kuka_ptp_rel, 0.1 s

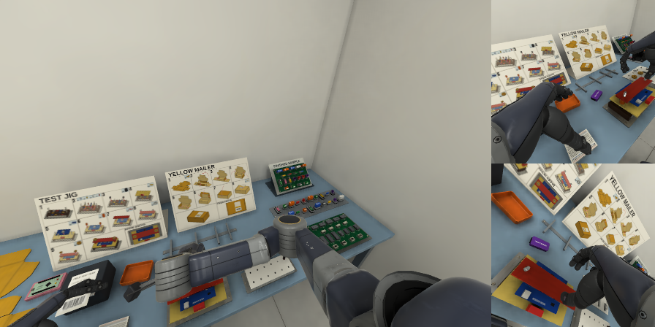R joints 4 61 -86 98 25 -104 81, 426 32 140, -3 -16 -99, 100 0 -3, 54, tips 14 12 124, 23 81 126, 6 81 125, -10 40 66, -21 39 59. L joints 100 38 -76 95 90 -77 -27, 412 304 147, 0 -56 -83, -94 29 -19, 96, tips 15 12 123, 21 -106 124, 4 -106 125, -13 -107 122, -28 -104 102. Torso joints 650. Base. Camera 117 -29 714, 80 -30 -53, -35 -94 0

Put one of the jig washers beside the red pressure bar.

R: PTP_REL {A1 0.06, A2 0.02, A3 0.02, A4 0.04, A5 0.02, A6 -0.01, A7 -0.05}
R: GRIP(54.0)
R: SET_index({index_x 0.0, index_y 2.0, index_z 0.5})
R: SET_middle({middle_x -0.5, middle_y -2.0, middle_z -0.5})
